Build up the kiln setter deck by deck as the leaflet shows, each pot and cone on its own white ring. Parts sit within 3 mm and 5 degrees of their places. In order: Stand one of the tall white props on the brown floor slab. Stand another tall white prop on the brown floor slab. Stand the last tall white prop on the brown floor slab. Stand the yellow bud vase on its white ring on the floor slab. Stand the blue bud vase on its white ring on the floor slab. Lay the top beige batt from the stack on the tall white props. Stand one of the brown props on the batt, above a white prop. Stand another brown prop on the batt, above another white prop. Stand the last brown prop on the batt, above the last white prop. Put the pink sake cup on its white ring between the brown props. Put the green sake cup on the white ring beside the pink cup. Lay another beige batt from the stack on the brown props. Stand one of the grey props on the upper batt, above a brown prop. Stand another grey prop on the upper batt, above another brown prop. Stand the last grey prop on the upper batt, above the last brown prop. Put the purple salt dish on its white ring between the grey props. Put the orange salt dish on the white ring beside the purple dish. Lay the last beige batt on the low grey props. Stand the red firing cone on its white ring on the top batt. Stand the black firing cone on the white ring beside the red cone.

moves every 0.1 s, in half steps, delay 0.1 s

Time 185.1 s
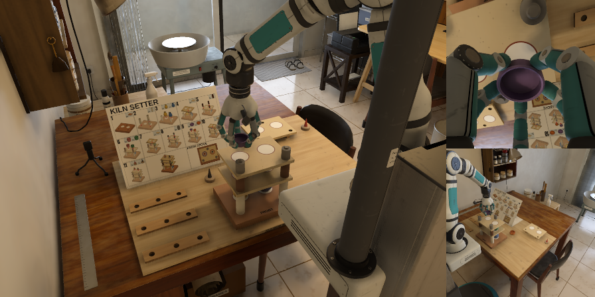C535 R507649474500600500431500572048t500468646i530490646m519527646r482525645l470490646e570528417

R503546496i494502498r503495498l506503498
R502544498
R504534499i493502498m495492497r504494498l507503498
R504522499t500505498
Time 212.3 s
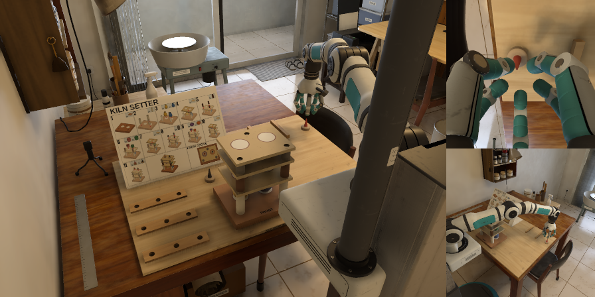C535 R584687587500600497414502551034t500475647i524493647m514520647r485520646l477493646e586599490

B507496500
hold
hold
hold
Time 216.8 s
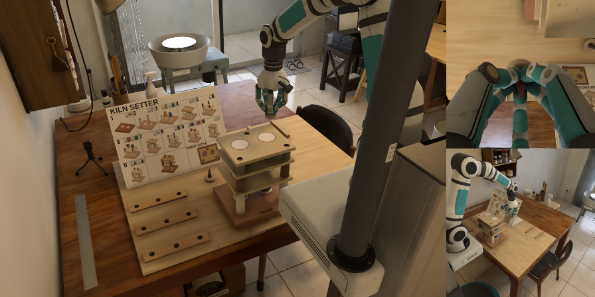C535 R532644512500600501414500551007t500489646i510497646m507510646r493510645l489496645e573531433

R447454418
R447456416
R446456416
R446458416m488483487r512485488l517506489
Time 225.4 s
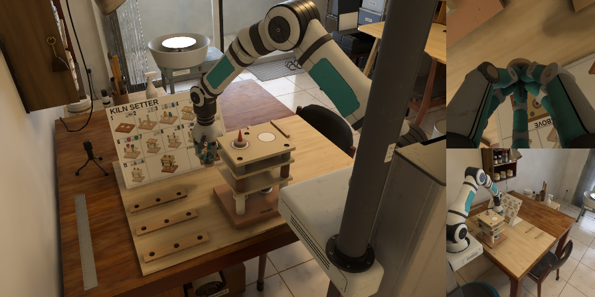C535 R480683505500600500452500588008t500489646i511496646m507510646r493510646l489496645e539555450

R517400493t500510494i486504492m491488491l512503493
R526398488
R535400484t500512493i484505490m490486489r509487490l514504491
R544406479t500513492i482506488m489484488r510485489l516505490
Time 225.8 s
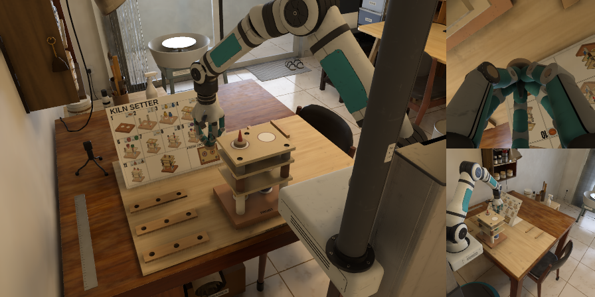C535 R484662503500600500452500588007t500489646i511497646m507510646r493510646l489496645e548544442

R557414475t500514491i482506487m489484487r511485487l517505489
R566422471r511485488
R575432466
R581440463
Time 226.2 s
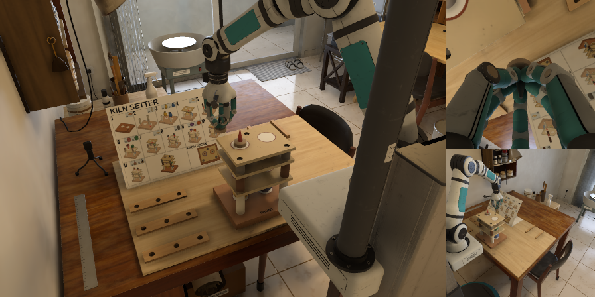C535 R496645497500600500452500588007t500489646i510497645m507509646r493509645l489496645e562534431

R588452460t500514491i481506486m488483486r512484487
R590462459l518505488
R593472457
R590478459t500515491
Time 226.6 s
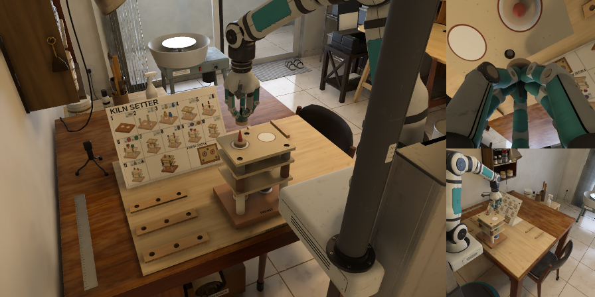C535 R514635489500600500452500588007t500489646i510497645m507509646r493509645l489496645e576527418

R575486466
R555494475
R531498487
Rt500512492i484505489m490485489r510486489l514504491
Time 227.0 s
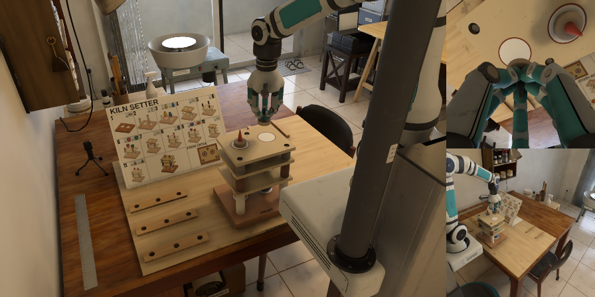C535 R528633482500600500452500588007t500489646i510497645m507509646r493509645l489496645e584526409

Rt500510494i487504492m492488492r507489492l511503494
R502500500
R502504498m492488491r508489492
R502524498l512503493
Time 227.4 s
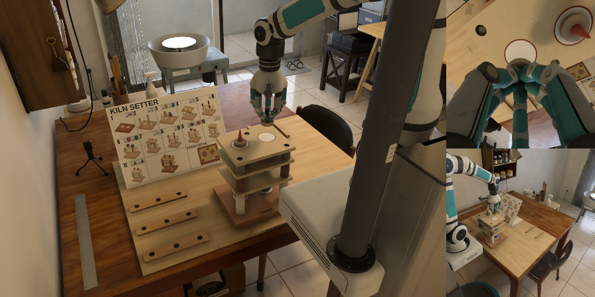C535 R528633482500600500452500588007t500489646i511497645m507509646r493509646l489496645e584526410

R504544501500500502500
R504550501
R502542500
R502530498l511503493
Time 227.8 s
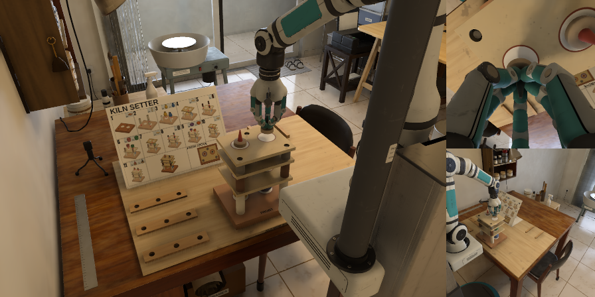C535 R528642482500600500452500588007t500489646i511497645m507509646r493509646l489496645e580526414

R504518499t500508496i490503494m494491494r506492494l509502495
R504506499t500503498i496501498m498497498r502497498l503501498
Rt500499500i501500500m500501500r500501500l499500500
hold
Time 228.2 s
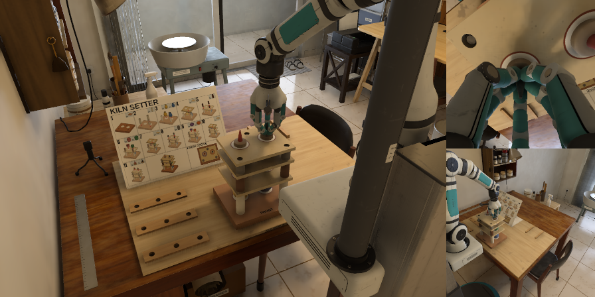C535 R528645482499600500452500588009t500488646i511496646m507510646r492510646l488496646e580526415

Rt500499500m500500499r499500500l499500500
Ri501500500m501500500r499500500
Rt500497500i503499500m502502500r498502500l497499500
Rt500492500i507497500m505506500r496506500l493497500
Ri507497500m505506500r496506500
Ri505498501m503504501r498504501l496499501
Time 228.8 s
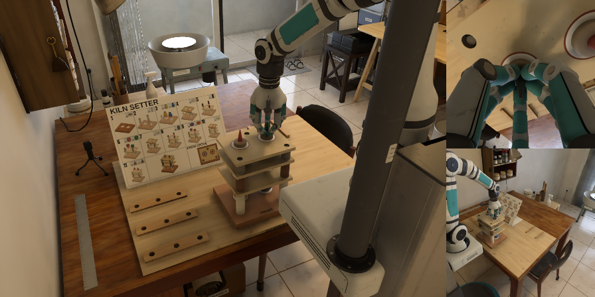C535 R528646482499600500452500588020t500482646i516495646m510514646r489514646l483494645e580526415

Rl498500501
hold
hold
R504470501t500496500i504499500m502503500r498503500l496499500
R509442506t500493500i507498500m504506500r496506500l493498500
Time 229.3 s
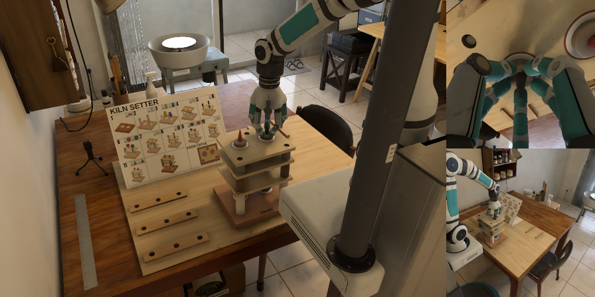C535 R528645482500600500452500588026t500479646i520493647m513517647r488517647l480494646e581526414

R526426517t500490500i510497500m506509500r494509500l490497500
R544424530t500489500i511497500m507510500r493510500l489496500
R558430540t500489500i511496500m507510500r493510500l489496500
R563444545t500489500i511496500m507509500r493510500l489496500
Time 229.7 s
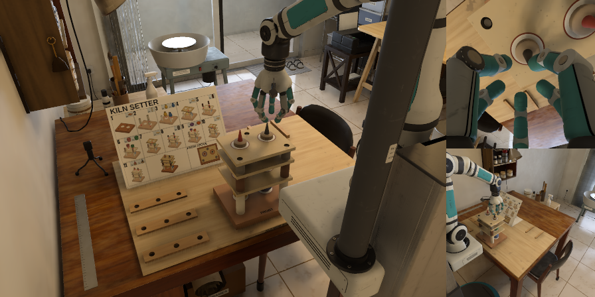C535 R534630487499600500452500588050t500466646i531490646m519526647r481526647l469490646e585526408

R554460538t500489500i511496500m507509500r493509500l489496500
R542474529500500498500t500489500i511496500m507509500r493509500l489496500
R524486516t500489500i512497500m507510500r493509500l489496500
Rr495507500
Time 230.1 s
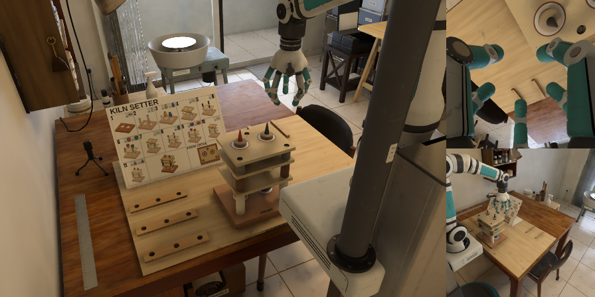C535 R545622495499600500452500588077t500452646i544485647m527537647r473537647l456486646e586526408

Ri505499500l495499500
Ri502499500
hold
hold
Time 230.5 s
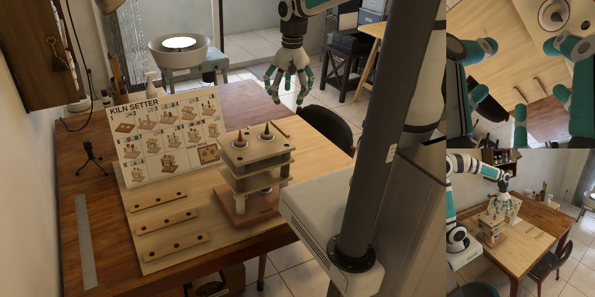C535 R545622495500600500452500588090t500447646i550484647m531543647r469542647l450484646e586526408

hold
hold
hold
hold
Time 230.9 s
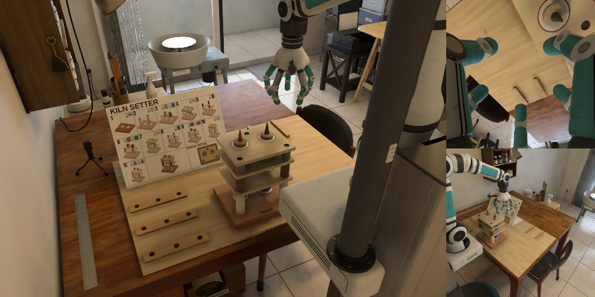C535 R545622495500600500452500588090t500447646i550484647m531543647r469543647l450484646e586526408

hold
hold
hold
hold
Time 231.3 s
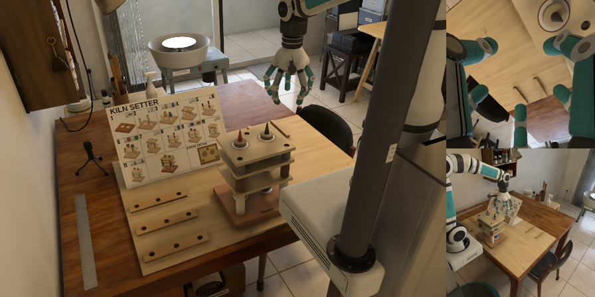C535 R545622495500600500452500588090t500447646i550484647m531543647r469543647l450484646e586526408

done
